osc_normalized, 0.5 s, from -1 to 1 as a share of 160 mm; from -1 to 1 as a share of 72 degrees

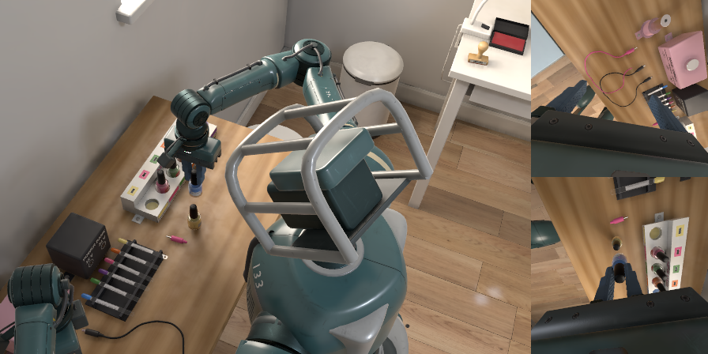R 380 -241 162, 1 1 -100, 100 0 1, 19. L 389 227 244, -1 -1 -100, 71 -70 0, 110. Base. Camera -20 518 1234, 19 -60 -78, -94 -35 5

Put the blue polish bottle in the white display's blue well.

[0.189, -0.362, 0.001, 0.005, 0.002, -0.519, 0.99, 0.000, 0.000, 0.000, 0.000, 0.000, 0.000, -1.00, 0.000, 0.000, 0.000]
